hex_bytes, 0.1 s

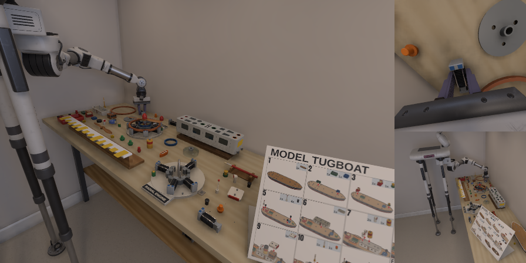R -363 485 1319, 1 100 0, -87 0 -49, 27. Base. Camera 501, 3 41 91, 100 -8 0

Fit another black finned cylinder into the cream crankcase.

8008007B3800800800D62800800800
